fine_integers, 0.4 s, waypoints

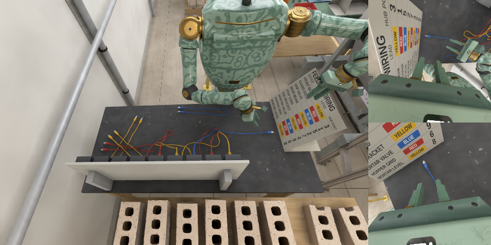R 383 97 121, 11 55 -83, 95 -29 -7, 32. L 373 293 313, -1 -33 -94, -5 -94 34, 26. Base. Camera 877 -225 969, -51 -7 -86, -1 100 -7
38323,9704,12109,-21636,-15695,-5991,3163,37301,29330,31302,27991,-687,-83,2635,0,0,0

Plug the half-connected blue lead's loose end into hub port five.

38971,19011,6654,-18002,-17832,-7084,3163,37312,29335,31296,27981,-687,-85,2635,-2,10,0
